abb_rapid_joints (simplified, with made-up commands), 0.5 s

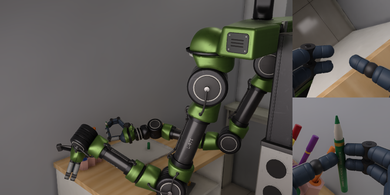R joints -24 13 83 59 -38 -7, 694 113 168, 89 40 20, 22 -78 58, 7, tips 0 -12 129, 12 12 130, -12 11 130. L joints 30 9 111 39 -87 109, 561 415 93, 32 17 -93, 70 -70 11, 19, tips 0 19 130, 12 -18 131, -12 -17 131. Torso joints 597. Base. Camera -430 1055 781, 64 -70 -31, -73 -68 1
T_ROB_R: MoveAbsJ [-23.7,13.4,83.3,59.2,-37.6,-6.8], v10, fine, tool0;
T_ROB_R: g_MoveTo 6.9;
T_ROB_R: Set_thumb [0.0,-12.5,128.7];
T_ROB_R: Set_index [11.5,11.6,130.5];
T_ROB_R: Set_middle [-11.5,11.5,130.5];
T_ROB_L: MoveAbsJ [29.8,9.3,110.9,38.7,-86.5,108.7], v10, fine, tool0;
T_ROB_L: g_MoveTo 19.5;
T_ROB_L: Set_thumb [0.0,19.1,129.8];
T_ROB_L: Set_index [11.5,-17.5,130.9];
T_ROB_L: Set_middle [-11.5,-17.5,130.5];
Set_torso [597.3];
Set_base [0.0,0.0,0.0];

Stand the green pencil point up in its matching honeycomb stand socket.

T_ROB_R: MoveAbsJ [-30.3,19.2,74.1,81.3,-24.2,8.2], v200, fine, tool0;
T_ROB_R: g_MoveTo 0.0;
T_ROB_R: Set_thumb [0.0,-9.9,127.6];
T_ROB_R: Set_index [11.5,9.3,129.5];
T_ROB_R: Set_middle [-11.5,9.2,129.5];
T_ROB_L: MoveAbsJ [29.8,9.3,110.9,38.7,-86.6,108.7], v10, fine, tool0;
T_ROB_L: g_MoveTo 19.3;
T_ROB_L: Set_thumb [0.0,19.3,130.5];
T_ROB_L: Set_index [11.5,-17.3,130.7];
T_ROB_L: Set_middle [-11.5,-17.8,130.4];
Set_base [0.0,0.2,0.0];
